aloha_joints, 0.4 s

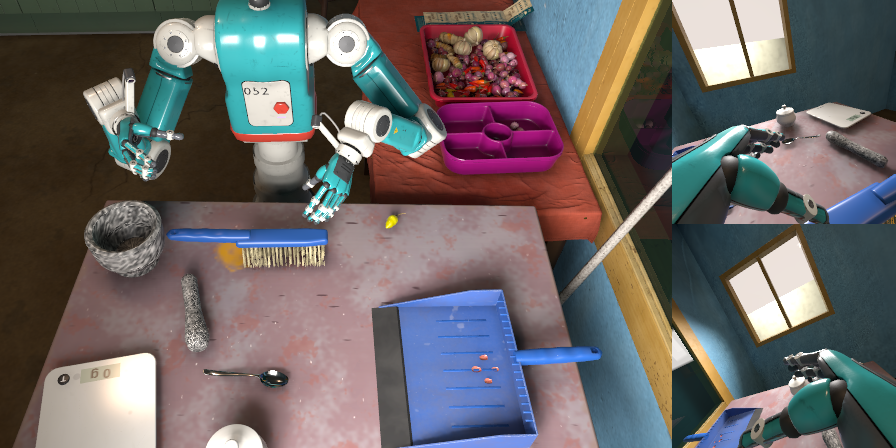R joints 36 22 13 133 58 -74 76, 373 -120 288, 33 94 -11, 94 -32 12, 63, tips 10 -8 81, 14 69 82, 3 70 83, -8 70 80, -19 69 68. L joints 31 41 -13 134 50 -69 63, 360 80 163, 17 -70 -69, -98 -6 -18, 63, tips 10 8 81, 14 -69 82, 3 -70 83, -8 -70 80, -19 -69 68. Torso joints 273. Camera 1009 118 860, -65 1 -76, 2 100 -1
[0.532, 0.722, -0.232, 2.345, 0.873, -1.202, 1.106, 1.00, 0.010, 0.008, 0.081, 0.014, -0.069, 0.082, 0.003, -0.070, 0.083, -0.008, -0.070, 0.080, -0.019, -0.069, 0.068, 0.637, 0.389, 0.229, 2.313, 1.021, -1.283, 1.326, 1.00, 0.010, -0.008, 0.081, 0.014, 0.069, 0.082, 0.003, 0.070, 0.083, -0.008, 0.070, 0.080, -0.019, 0.069, 0.068, 0.273]

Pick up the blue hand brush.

[0.536, 0.565, -0.474, 2.328, 0.658, -1.214, 1.092, 1.00, 0.010, 0.008, 0.081, 0.014, -0.069, 0.082, 0.003, -0.070, 0.083, -0.008, -0.070, 0.080, -0.019, -0.069, 0.068, 0.636, 0.389, 0.230, 2.313, 1.022, -1.283, 1.326, 1.00, 0.010, -0.008, 0.081, 0.014, 0.069, 0.082, 0.003, 0.070, 0.083, -0.008, 0.070, 0.080, -0.019, 0.069, 0.068, 0.273]
